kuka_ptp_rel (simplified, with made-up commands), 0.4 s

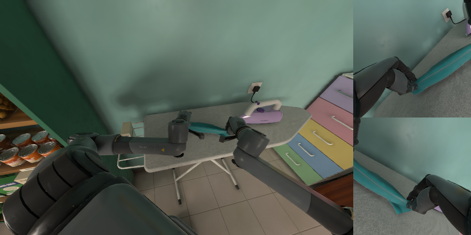R joints 50 41 -69 111 6 -58 72, 597 37 944, 35 14 -93, 86 35 37, 0, tips 16 37 124, 24 52 125, 6 50 125, -13 47 121. L joints 11 59 -41 134 -9 -85 84, 516 239 940, 34 14 -93, -86 -35 -37, 0, tips 17 -39 124, 24 -54 125, 6 -52 125, -13 -47 121. Torso joints 648. Camera 119 45 1408, 61 40 -69, 55 -84 0

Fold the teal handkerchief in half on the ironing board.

R: PTP_REL {A1 -8.86, A2 2.31, A3 -1.85, A4 2.41, A5 -17.50, A6 3.85, A7 7.73}
R: GRIP(0.5)
L: PTP_REL {A1 -4.81, A2 -0.33, A3 -7.86, A4 -0.74, A5 -16.36, A6 1.07, A7 7.42}
